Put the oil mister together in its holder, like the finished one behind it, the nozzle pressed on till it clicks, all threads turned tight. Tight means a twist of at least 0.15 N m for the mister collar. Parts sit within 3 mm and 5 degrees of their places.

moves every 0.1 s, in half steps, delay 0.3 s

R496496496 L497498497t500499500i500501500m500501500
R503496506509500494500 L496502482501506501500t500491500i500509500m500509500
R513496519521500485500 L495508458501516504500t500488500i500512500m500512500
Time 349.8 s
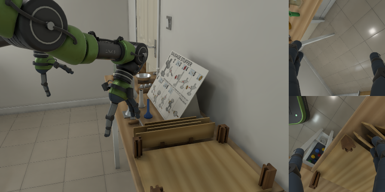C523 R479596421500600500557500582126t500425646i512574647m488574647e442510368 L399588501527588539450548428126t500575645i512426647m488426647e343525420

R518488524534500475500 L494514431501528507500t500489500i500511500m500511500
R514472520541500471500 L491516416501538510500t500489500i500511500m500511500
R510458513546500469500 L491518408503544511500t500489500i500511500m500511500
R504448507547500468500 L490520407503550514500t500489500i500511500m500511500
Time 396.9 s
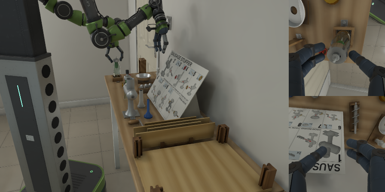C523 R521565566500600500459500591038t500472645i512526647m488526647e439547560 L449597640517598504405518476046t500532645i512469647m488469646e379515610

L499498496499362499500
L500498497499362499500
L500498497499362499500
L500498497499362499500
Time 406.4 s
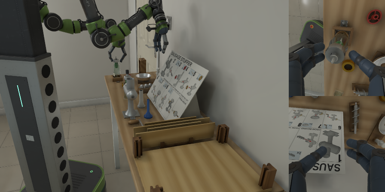C523 R521565566500600500459500591038t500472645i512526647m488526647e439547560 L450598640483598496596518522046t500532646i512469646m488469646e363531604

L497500497500520500500
L497498497500536500500t500496499i500503500m500503500
L497500497500562500500t500486494i500510496m500510496
L496500496499588501500t500473487i500520492m500520492
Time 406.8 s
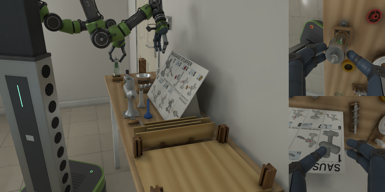C523 R521565566500600500459500591038t500472645i512526647m488526647e439547560 L450598640483598497596518520033t500525646i512475647m488475647e363531604

L496498496499610499500t500467482i500526489m500526489
L496498496499626499500t500468482i500526489m500527489
L496498496499634499500t500467482i500529488m500530488
L494496494500638500500t500468483
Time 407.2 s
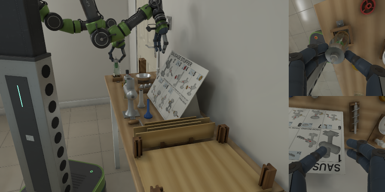C523 R521565566500600500459500591038t500472645i512526647m488526647e439547560 L450598640482598503597518482029t500522644i512476646m488476646e364530605

L494496497500638500500t500468484
L494496497499638499500
L494498497497638500500
L494496497499638501500
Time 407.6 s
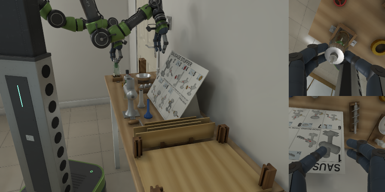C523 R521565566500600500459500591038t500472645i512526647m488526647e439547560 L449598640490598515555518419028t500521643i512476646m488476646e367527609

L493496499500636500500
L494498500500636500500
L494498500500636500500
L494498500500638500500
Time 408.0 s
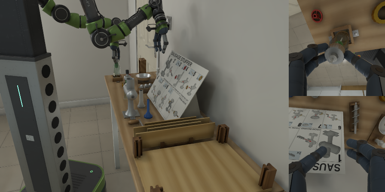C523 R521565566500600500459500591038t500472645i512526647m488526647e439547560 L449598640504598517478517404028t500521644i512476646m488476646e373520611

L493498501500638500500
L494498503500638500500
L496498501500638500500
L499498501500638500500
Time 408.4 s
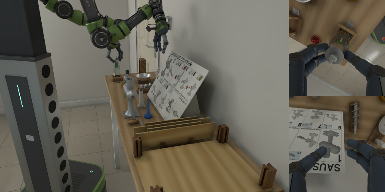C523 R521565566500600500459500591038t500472645i512526647m488526647e439547560 L449598640515598509415518450028t500521644i512476646m488476646e379514611

L499498501500638500500
L499496501501638499500
L499498501501638499500
L497498500501638499500
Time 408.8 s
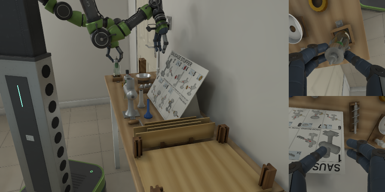C523 R521565566500600500459500591038t500472645i512526647m488526647e439547560 L449598640517598494406518528028t500521644i512476646m488476646e378516609

L500498500501636499500
L500498500501632499500
L500496500501606499500
L499496499501578499500
